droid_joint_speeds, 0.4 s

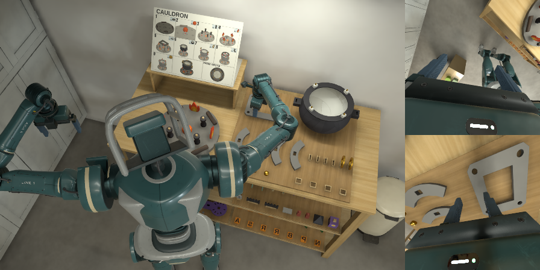R joints 64 51 -74 60 78 -79 -51, 536 -432 85, 0 0 -100, 86 -50 0, 49. L joints 137 84 -103 122 -67 115 -137, 299 364 403, 0 0 -100, 0 -100 0, 110. Torso joints 467. Base. Camera -483 -111 1469, 55 -3 -84, -10 -99 -4

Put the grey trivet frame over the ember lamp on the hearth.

[-0.06, -0.21, 0.02, -0.58, 0.04, 0.15, -0.65, 0.55, 0.00, 0.00, 0.00, 0.00, 0.00, 0.00, 0.00, 0.00, 0.000, 0.000, 0.000, 0.000]
